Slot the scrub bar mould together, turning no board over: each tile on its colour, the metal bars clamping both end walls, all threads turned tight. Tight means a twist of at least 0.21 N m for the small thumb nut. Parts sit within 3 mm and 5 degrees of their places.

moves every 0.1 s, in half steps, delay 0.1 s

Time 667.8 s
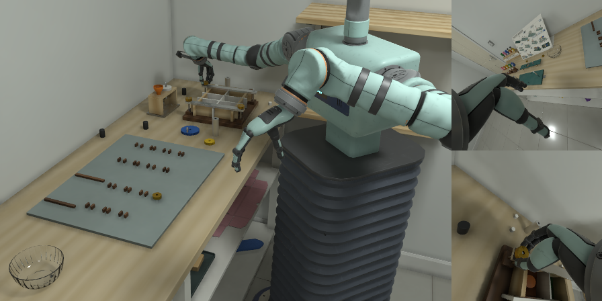C528 R482683747498600496552504585023t512521605i519558605m505557606e538638695 L520615457500600500591500542081t513510603i518411604m503410605e610590446

R503498500502422504500t500498500i500502500m500502500
R504496498501422506500t500497500i500503500m500503500
R503496500501422506500t500497500i500501500
R503496500502422504500m500502500
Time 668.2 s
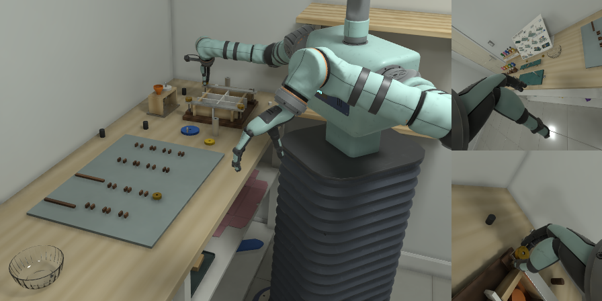C528 R482683747498600496496504600029t512518605i520560605m505560606e555637700 L520615457500600500591500542081t513510603i518411604m503410605e610590446

R503496500502426504500
R503498500502436504500t501500500
R502496501500462503500i500501500
hold
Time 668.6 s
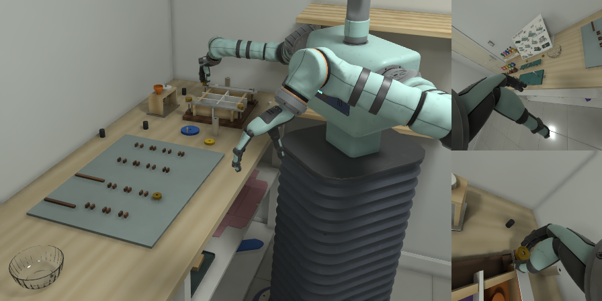C528 R482683747498600496453502588030t512517605i520560605m505561606e564635702 L520615457500600500591500542081t513510603i518411604m503410605e610590446

hold
hold
hold
R503496500500502500500t500504500i500497500m500496500
R503496500500506500500t500506500i500495500m500494500
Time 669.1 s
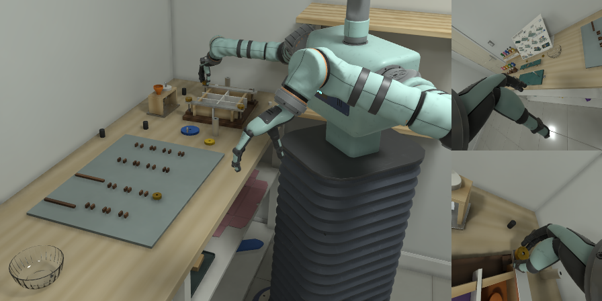C528 R482683747497600496453502588030t513518605i520561605m505561606e564635702 L520615457500600500591500542081t513510603i518411604m503410605e610590446

R501496498500520500500t500506500m500494500
R501498498498538499500t500502499i500499500m500499499
R501498498497568497500t501509498i500497499m500496498
R501498498497594495500t502517495i499493498m499491496
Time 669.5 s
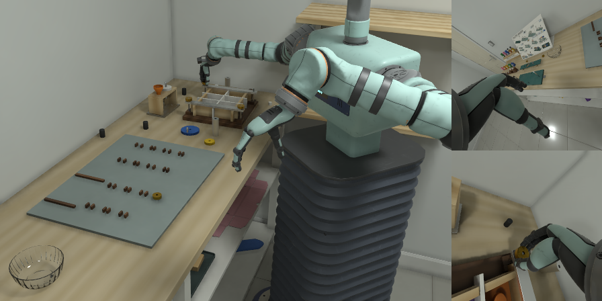C528 R482683747497600495474504596023t512521605i520557605m505557606e558636701 L520615457500600500591500542081t513510603i518411604m503410605e610590446

R500496500498606493500t503524491i499488496m499487495
R500494500499606494500t504526490i498488496m499488495
R500494500499596494500t505526490i498488496m500488495
R500494500498580496500t506525491m500489496
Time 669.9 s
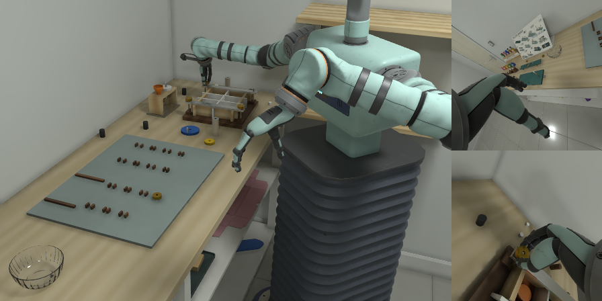C528 R482683747497600495549505587018t510524604i520555605m504554605e536638694 L520615457500600500591500542081t513510603i518411604m503410605e610590446

R503494500500546497500t506523492i499489497
Rt506521492i499490497m500490496
R503494500500502500500t506518494i499492498m500492497
Rt505516495i499493498m500493497
